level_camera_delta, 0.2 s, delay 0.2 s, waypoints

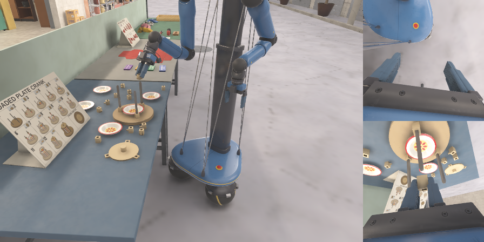R -223 459 1299, -35 78 -52, 83 0 -56, 22. L 316 618 1287, 0 100 0, 73 0 -68, 94. Base. Camera 681, 1 50 87, 100 -1 0

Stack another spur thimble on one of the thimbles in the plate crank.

R500529500500500499494 L500500500500500500500 B500500499
